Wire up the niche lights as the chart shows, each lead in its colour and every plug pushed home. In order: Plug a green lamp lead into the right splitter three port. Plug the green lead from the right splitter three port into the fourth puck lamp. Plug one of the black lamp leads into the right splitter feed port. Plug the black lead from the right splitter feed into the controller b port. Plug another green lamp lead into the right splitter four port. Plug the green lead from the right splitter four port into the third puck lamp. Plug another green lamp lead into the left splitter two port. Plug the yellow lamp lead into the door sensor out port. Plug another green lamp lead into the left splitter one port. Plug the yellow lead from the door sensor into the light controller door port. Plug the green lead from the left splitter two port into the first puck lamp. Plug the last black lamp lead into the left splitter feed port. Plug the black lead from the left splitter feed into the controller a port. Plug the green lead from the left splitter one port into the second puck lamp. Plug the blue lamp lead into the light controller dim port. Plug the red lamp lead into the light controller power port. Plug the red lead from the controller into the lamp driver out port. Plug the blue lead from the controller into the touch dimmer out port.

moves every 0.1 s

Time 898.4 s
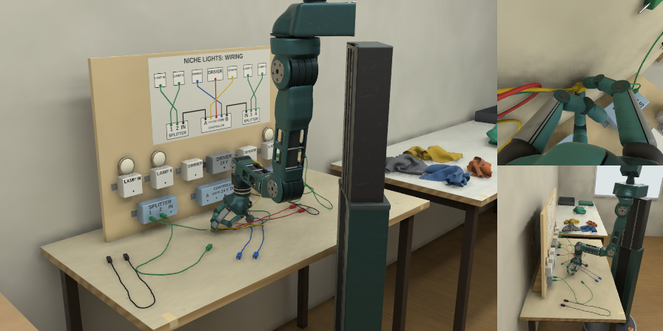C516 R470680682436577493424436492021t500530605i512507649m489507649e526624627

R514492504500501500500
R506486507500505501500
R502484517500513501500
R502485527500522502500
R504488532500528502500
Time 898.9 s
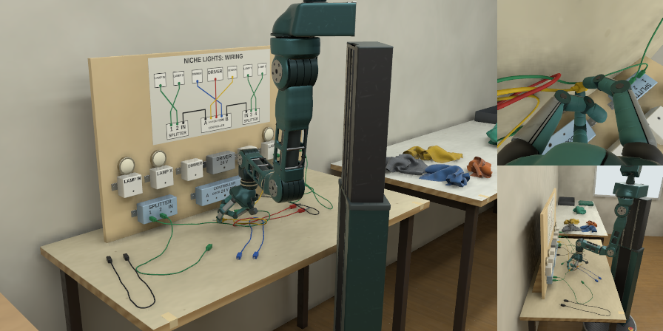C516 R474674688435576502424435502021t500530605i512507649m489507649e526624628

R506490533500531502500
R507490533501532501500
R508490532501532501500
R505490533500529500500
R501492534500525500500
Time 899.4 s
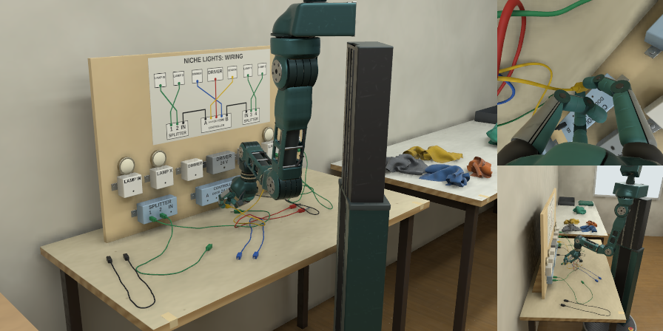C516 R478668708447574541441433545021t500530605i512507649m489507649e524623633

R496497527500516500500
R492501519500508500500
R492501512
R493500508
R495500505
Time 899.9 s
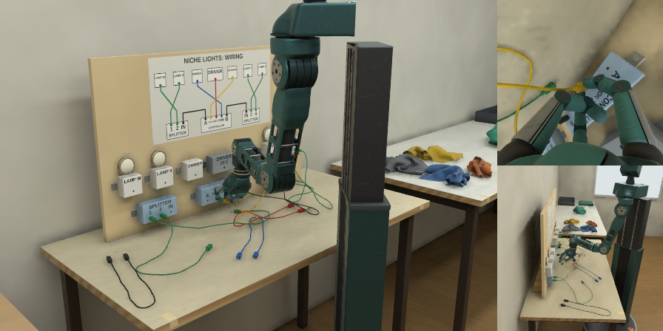C516 R475668719454574549449433554021t500530605i512507649m489507649e520621640

R495500505
R495500505
R495500505
R496499504
hold
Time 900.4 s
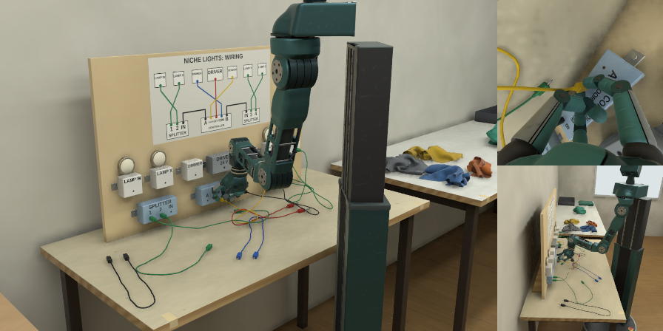C516 R473668721454574549449433554021t500530605i512507649m489506649e519620643

R500500499
hold
hold
hold
R496500504
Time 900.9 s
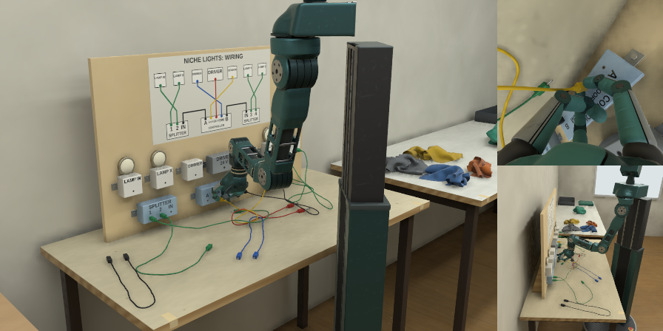C516 R473668721454574549449433554021t500530605i512507649m489507649e519620643

R492500509
R489499511
R488499512
R490499510
R493498507t500500501
